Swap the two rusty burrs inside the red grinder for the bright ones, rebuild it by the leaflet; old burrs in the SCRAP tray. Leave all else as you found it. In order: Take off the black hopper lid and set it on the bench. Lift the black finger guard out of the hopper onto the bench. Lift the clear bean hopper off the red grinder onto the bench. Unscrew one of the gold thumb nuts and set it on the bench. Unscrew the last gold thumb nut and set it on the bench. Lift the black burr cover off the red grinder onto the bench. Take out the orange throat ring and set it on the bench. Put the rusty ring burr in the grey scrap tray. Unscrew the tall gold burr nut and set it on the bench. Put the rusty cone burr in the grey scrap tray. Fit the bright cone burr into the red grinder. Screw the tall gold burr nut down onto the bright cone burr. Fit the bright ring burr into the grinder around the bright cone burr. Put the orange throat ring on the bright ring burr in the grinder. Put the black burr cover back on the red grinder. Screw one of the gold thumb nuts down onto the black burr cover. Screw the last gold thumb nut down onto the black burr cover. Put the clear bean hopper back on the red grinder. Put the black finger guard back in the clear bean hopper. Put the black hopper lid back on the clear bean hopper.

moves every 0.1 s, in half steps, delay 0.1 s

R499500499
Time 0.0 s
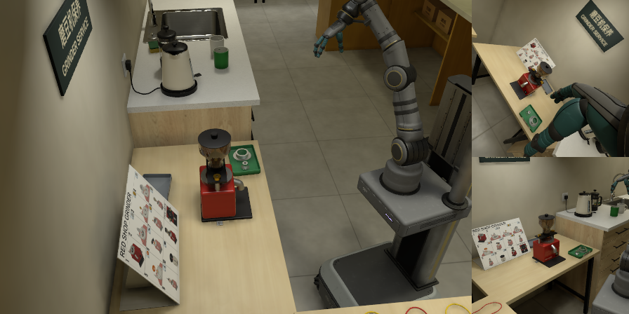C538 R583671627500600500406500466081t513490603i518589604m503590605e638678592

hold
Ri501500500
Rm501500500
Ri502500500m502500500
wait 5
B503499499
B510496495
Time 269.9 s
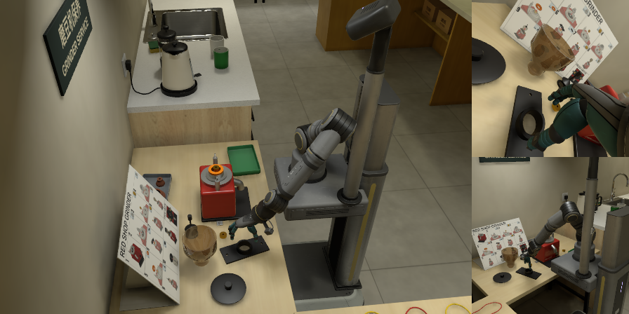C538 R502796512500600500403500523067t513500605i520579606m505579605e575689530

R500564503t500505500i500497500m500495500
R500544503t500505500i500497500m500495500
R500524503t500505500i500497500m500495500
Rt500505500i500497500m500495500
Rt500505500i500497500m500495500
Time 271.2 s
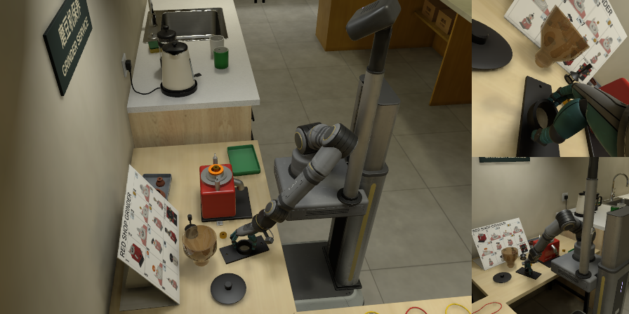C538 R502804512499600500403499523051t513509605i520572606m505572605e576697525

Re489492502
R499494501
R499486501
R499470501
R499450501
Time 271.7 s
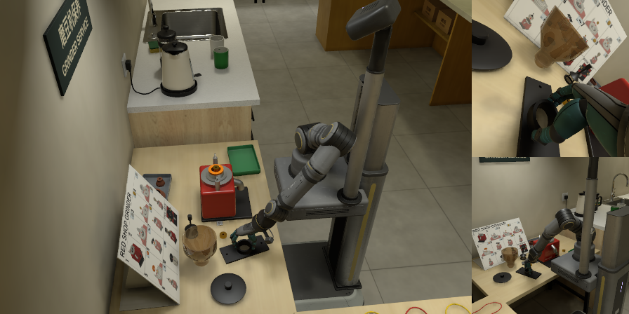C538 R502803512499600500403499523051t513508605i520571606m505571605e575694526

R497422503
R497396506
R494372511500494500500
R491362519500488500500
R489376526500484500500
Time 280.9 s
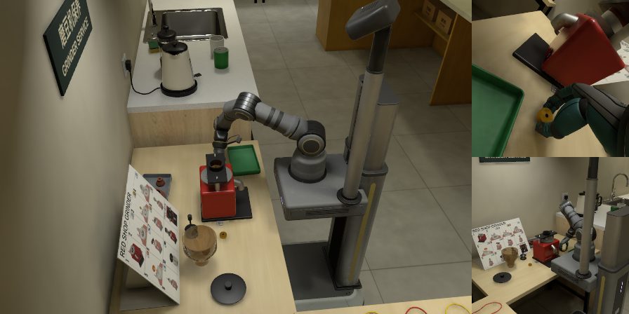C538 R478807615500600500477500403024t513520605i520556606m505556606e506706591

Rt501513497i499495498m500496498
Rt502521493i499492497m500493496
Rt502522493i499490497m499491496
R500496500t502522493i499489497m499490496e497502494
R500488500
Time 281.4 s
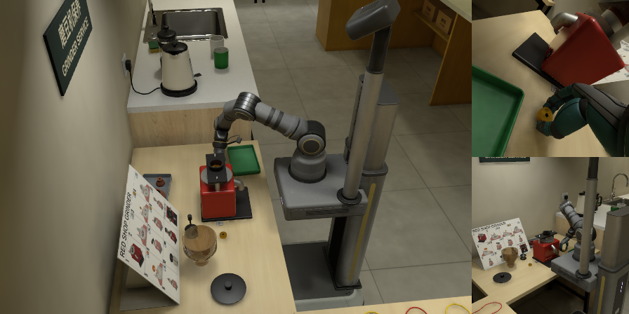C538 R478807615500600500476500403021t513522604i520556605m505555605e506706591

R500472500t502520493
R500450500
R500422500500498500500
R499392499500496500500e532438476
R499368496500488500500e541430470
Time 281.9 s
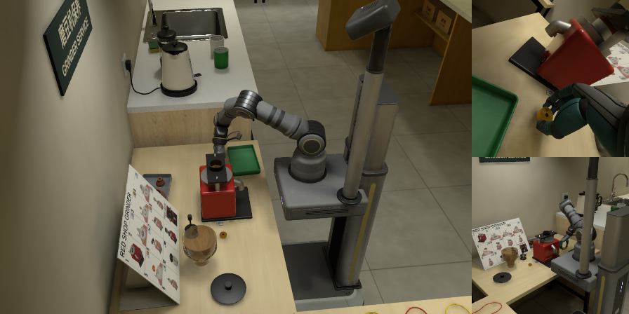C538 R478798615500600500477500403020t514523604i521556605m505555605e509699588

R498352489500480500500e546430468
R498348480499464499500e546436471
R497348470499446499500e543446473
R497358459500424497500e536460474
R498374448500404497500e532468484
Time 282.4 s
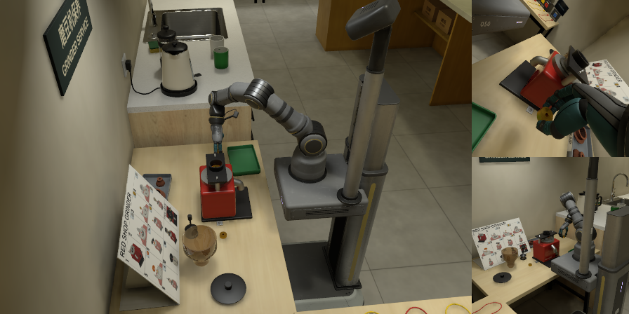C538 R478768612500600500499500400020t514523604i521556605m505555605e518686582

R495396439499390499500e530474497
R495418436499382499500t500520493i497488496e525478507
R492438436500380500500e521484511
R492452436500380500500e515488508
R492464439500388500500e512490508
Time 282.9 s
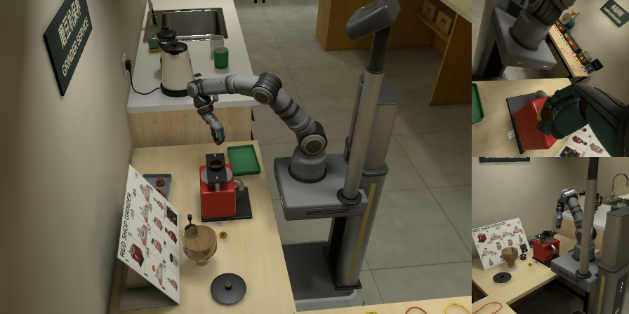C538 R477749599500600501571500429020t513523604i520556605m504555605e524682582

R495474445500398500500e510492523
R496486452500410500500e510498543
R497502462500428500500e504504551
R497514470500444500500e497510547
R497518479499466501500e495510530
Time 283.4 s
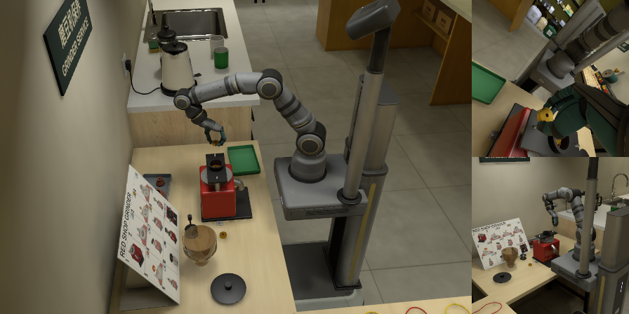C538 R476746589500600501599500488020t512523604i519556605m504555605e525681589

Re497506517
hold
R500500500
hold
hold
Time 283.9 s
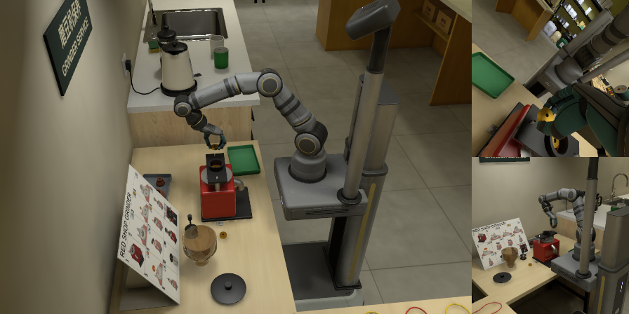C538 R476748587499600500600501499020t512523604i519556605m504555605e525682591

R497514500
R496530501
R496538501
R499536501
R500522500
hold
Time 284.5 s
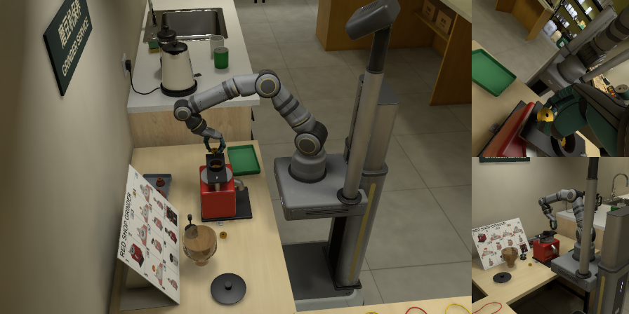C538 R475754587499600500600501499020t512523604i519556605m504555605e523684592

hold
hold
R499506501
R499510501500504500500
R500512500500528500500
R500506500500560500500
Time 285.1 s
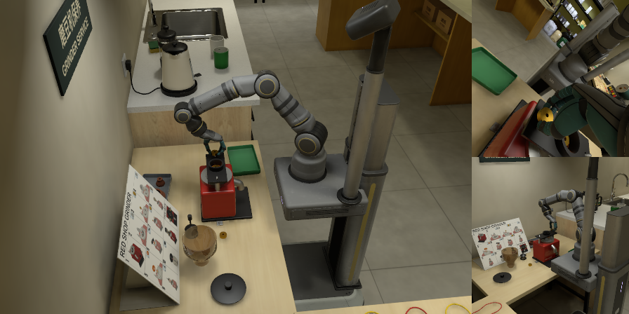C538 R475755587499600500600501498020t512523604i519556605m504555605e523684592

R500502500500600500500
R499500501500628500500
R500500500500646500500
R500500500499654499500
R500500500497656500500
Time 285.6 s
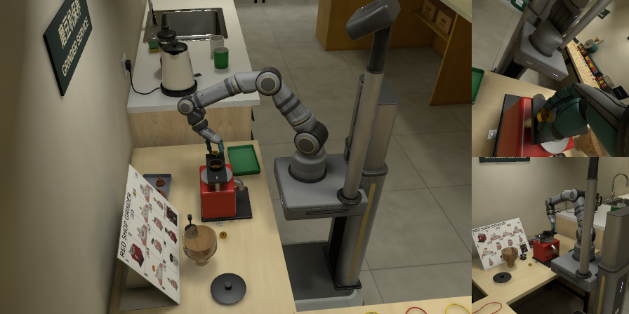C538 R475756587500600501570501429021t511522604i519555605m505555605e529681597

R499500499497656500500
R499500499500654500500
R497500500500654500500t504521494
R497500500500654500500
R497500500500656500500
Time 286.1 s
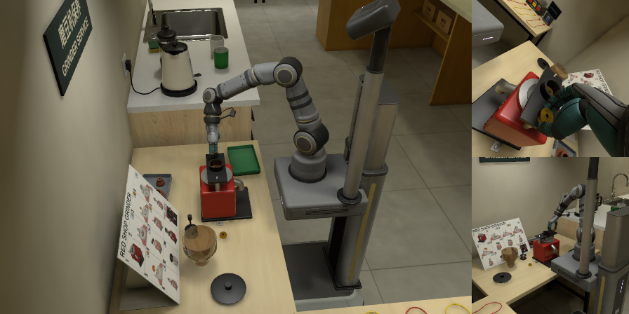C538 R475756587500600501468501405021t511521604i519555605m505554605e547670589

R499500501500656500500t503522493m500492497
R499502501500652500500
R500502500500634503500
R500500500500614503500
R500500500500598503500e529506432
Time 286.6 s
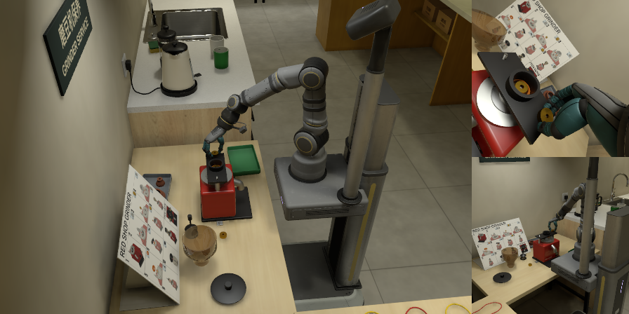C538 R475756587501600500402501482021t511522604i519555605m505555605e564667575

R497498500500592500500
R496498498500594500500
R497498500501598499500
R497500500500610500500
R497502500500626500500e450624306
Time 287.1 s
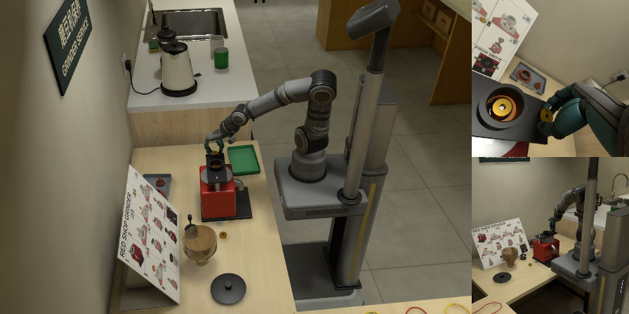C538 R475756587500600500412500548021t511522604i519555605m505555605e564674549

R497502500500642500500t505521493m500490496
R499502501500652500500
R499502501500656500500
R499502501500656500500
R499500499500656500500
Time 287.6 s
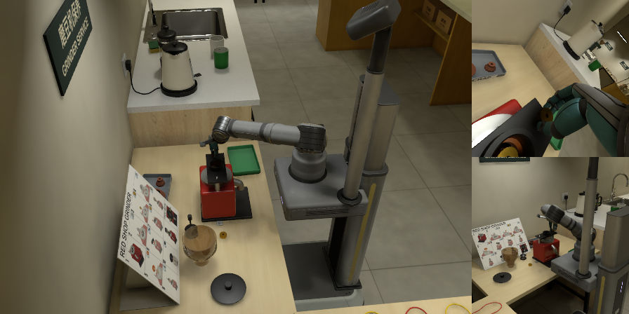C538 R475756587499600500495500600021t512522604i519555605m505554605e545702524

R499502499499656499500e370546545
R499500499499656499500e379512572
R497500500499656499500e390488594
R497500500500656500500e409478601
R497500500499654501500e426480599
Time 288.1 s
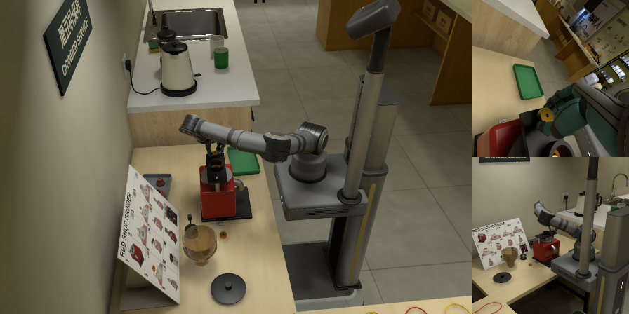C538 R475756587500600501587500549021t513522604i519555605m505554605e521706537

R497498500499644501500e450470593
R497498500497626500500e470464580
R497498500497592500500e487464559
R497498500497554500500
hold
